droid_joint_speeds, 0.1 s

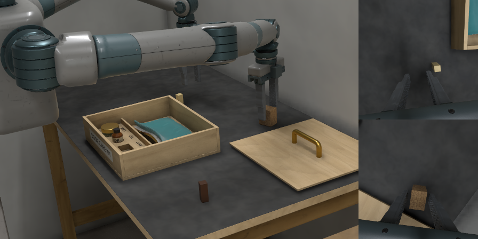R joints 87 7 -100 50 -86 80 -70, 771 -61 38, 0 -1 -100, 92 39 0, 52. L joints 101 37 -114 92 99 -73 -33, 659 244 90, 0 0 -100, -99 -11 0, 42. Torso joints 723. Base. Camera -145 -1510 741, 36 85 -38, 90 -42 -9

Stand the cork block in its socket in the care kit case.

[-0.02, 0.03, 0.04, -0.01, 0.03, -0.03, -0.05, 0.62, 0.00, 0.00, 0.00, 0.00, 0.00, 0.00, 0.00, 0.67, 0.000, 0.000, 0.000, 0.00]
